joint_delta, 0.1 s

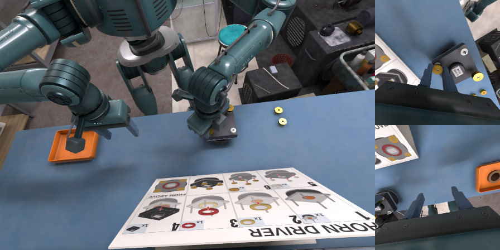R joints 103 47 -93 110 -80 94 -97, 426 -189 163, 0 -1 -100, -36 -93 1, 68. L joints 84 17 -82 82 83 -95 -93, 498 39 90, 0 0 -100, -39 92 0, 24. Torso joints 387. Base. Camera 705 -56 587, -45 8 -89, 41 90 -13

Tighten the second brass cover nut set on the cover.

L499500501500499499514489 B500500500
